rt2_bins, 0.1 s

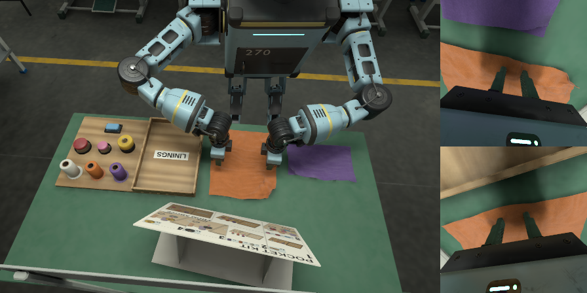R 439 -200 13, 0 0 -100, -99 13 0, 40. L 463 -8 13, 0 0 -100, 99 -15 0, 30. Base. Camera 947 -206 920, -52 1 -85, 1 100 0

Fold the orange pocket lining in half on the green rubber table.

0 128 128 128 128 128 128 185 128 128 128 128 128 128 208 128 128 128
